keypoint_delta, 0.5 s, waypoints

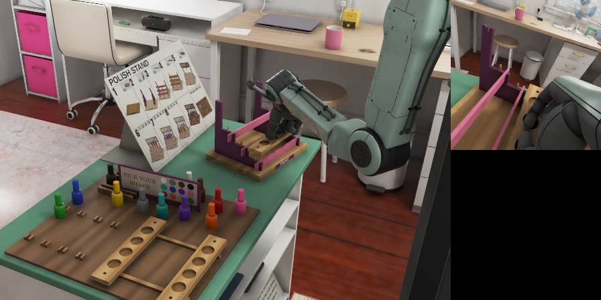R 166 719 1398, -24 96 18, 64 2 77, 1, tips 22 42 129, 24 69 131, 8 54 76, -13 52 68. Base. Camera 803, 1 48 88, 100 -2 0

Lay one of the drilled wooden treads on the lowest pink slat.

R497504499505500506499500498t501508497i502493496m500500500r500500500 B500500500
